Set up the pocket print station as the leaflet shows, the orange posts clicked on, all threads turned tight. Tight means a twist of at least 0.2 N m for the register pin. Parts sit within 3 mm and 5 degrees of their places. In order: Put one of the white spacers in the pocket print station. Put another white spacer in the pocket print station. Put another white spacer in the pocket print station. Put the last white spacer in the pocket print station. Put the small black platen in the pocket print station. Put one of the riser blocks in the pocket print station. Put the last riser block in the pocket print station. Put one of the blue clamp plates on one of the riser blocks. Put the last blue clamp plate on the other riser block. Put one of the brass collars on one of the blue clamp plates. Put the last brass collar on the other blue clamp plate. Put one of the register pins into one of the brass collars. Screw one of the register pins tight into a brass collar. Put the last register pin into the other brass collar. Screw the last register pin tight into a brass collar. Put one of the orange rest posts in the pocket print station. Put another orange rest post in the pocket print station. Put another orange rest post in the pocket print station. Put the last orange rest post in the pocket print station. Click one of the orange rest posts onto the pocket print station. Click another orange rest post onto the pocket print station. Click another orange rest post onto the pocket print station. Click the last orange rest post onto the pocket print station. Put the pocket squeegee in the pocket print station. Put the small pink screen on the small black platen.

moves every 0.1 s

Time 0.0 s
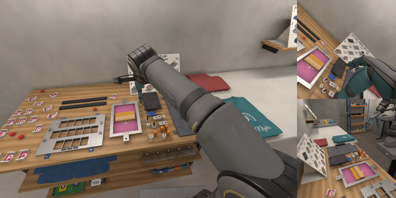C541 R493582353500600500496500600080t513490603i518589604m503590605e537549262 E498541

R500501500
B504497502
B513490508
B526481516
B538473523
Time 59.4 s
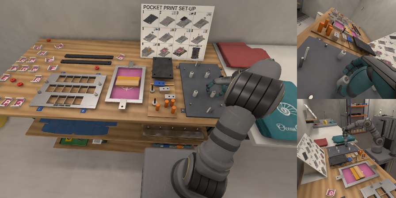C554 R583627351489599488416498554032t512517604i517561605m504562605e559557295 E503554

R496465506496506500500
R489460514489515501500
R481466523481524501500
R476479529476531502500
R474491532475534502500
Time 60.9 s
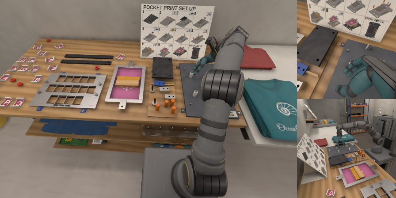C554 R560614376441570460518560578032t512517604i517561605m504562605e548563305 E503554

R480502522481542498500
R479502521482542498500
R479501521483543498500
R478502522484543497500
R477501523485543497500
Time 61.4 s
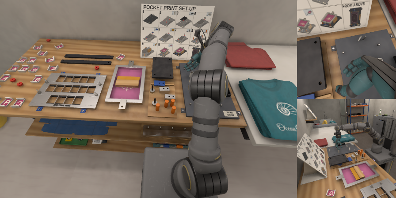C554 R552614385426565481554573541032t512517604i517561605m504562605e542566309 E503554

R475501525486544496500
R473501526486544496500
R472506526487542496500
R473515525489539496500
R479525520492530497500
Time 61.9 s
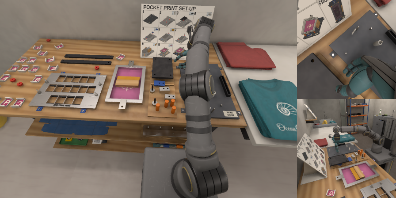C554 R542616396427568510568573494032t512517604i517561605m504562605e537573314 E503554

R487532512495519498500
R494530506
hold
hold
R500504500
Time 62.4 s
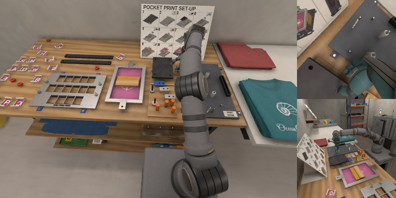C554 R540624398430569517567572483032t512517604i517561605m504562605e535576316 E503554

hold
hold
R500502500
R497506500
R494510500501500501500
R491510500502500504500
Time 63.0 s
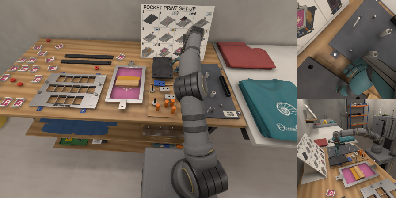C554 R538626398430569517567572484032t512517604i517561605m504562605e534576316 E503554

R490507501503500508500
R490504502503500512500
R490502503503500514500
R489502503503500515500e504500500
R489501502503500514500
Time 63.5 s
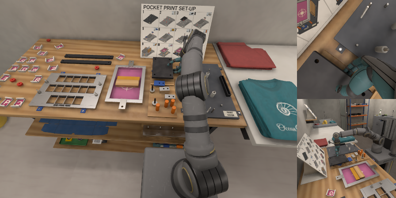C554 R534626399420557519555583487032t512517604i517561605m504561605e535575315 E503554

R492501502503500510500
hold
R498501501501500503500m499501500
hold
hold
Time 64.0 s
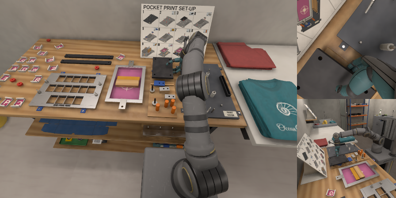C554 R532626400416550521549586489032t512516604i517561605m503561605e535575315 E503554

hold
Rt501505500i500496500m500496500
hold
Rm500495500
Rt500504500i500496500m500495500
R500501500m500498500
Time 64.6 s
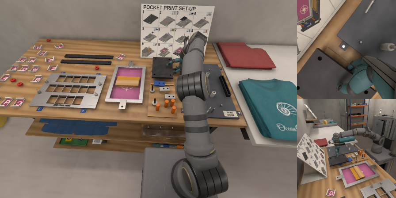C554 R532626400416550520549587488022t513522604i517557605m503556605e535575315 E503554

Rt500504500i500496500m500501500
Rt500504500i500496500
Ri500501500
Rt500504500
Rt500504500
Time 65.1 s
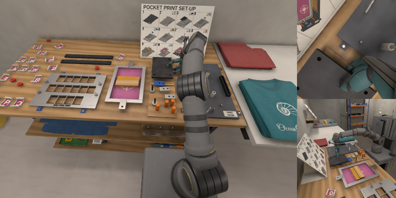C554 R532626400416550521549587489018t513526604i517556605m503557605e535575315 E503554

Rt500504500
Rt500504500
Rt500504500
hold
Rt500503499i500497500m500498500
Rt501512495i500491497m500495498
Rt502521490i500484495m501492497
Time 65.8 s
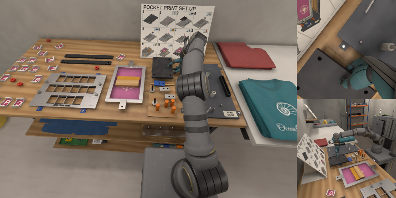C554 R532626400416550521549587489010t513533604i518556605m503556605e535575315 E503554

Rt503524488i499483494m501491497
hold
Rt502522489
hold
hold
R501497499501500506500
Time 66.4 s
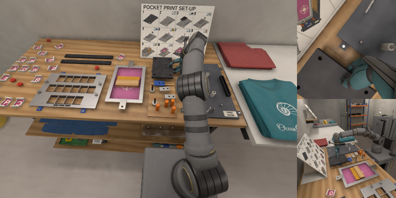C554 R532626400416550521548587489008t513534603i517555604m504555605e535575315 E503554

R501492499503500513500
R502489499504500518500
R503487499505500521500
R503488499505500522500
R504488499505500522500
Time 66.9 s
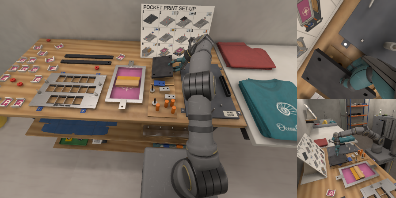C554 R532622399407530522529595493007t512535603i517553604m504554605e540574315 E503554

R507487499506500522500
R510485498506500522500
R514484497506500522500
R516483496505500521500
R513487497
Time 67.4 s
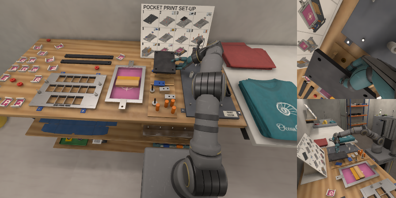C554 R536615399403501524501600500007t512534603i517553604m504554605e548574315 E503554

R508492498502500509500
hold
Rt504521489i501487495
hold
hold
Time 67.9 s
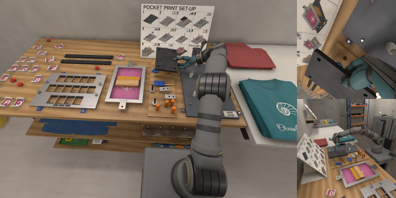C554 R538613398403493524494600502006t513534603i518553604m504554605e550575315 E503554

R511500493
R522499485500500499500
R536498477
R543498472499500498500
R548498469499499497500
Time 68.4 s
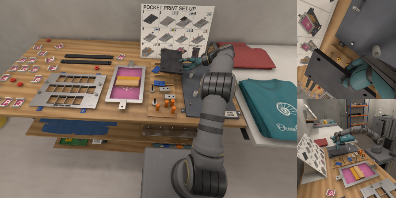C554 R546612393403495524495600501006t513534603i519553604m504554605e553572313 E503554

R550499467499499496500e513494492
R551499467499499496500
R551500467499499496500
R550500467499499496500
R550501467499499496500
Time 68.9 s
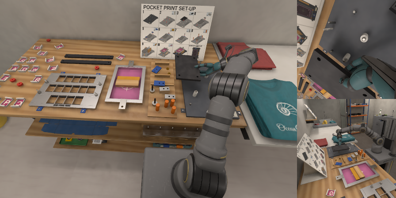C554 R565612381403500523500600500006t513534603i519553604m504554605e559570310 E503554

R548503468
R546505470499500497500
R540508474e522504493
R533510479t504521490i498488496m499493497
R522509486500499499500
